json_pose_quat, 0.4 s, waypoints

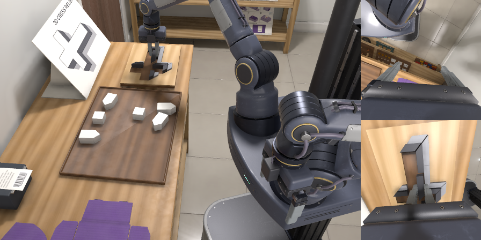R 313 -672 69, 0 0 -100, -94 35 0, 16. L 230 278 296, 0 0 -100, 0 100 0, 110. Base. Camera 534 646 930, -18 -70 -69, -97 26 -1
{"right": {"position": [0.313, -0.672, 0.069], "rotation": [0.001, 0.572, -0.821, 0.001], "gripper": 0.016}, "left": {"position": [0.230, 0.278, 0.296], "rotation": [0.001, 0.000, -1.000, -0.001], "gripper": 0.110}, "base": [0.000, 0.000, 0.000]}

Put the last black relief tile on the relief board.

{"right": {"position": [0.312, -0.671, 0.067], "rotation": [0.001, 0.575, -0.818, 0.001], "gripper": 0.009}}
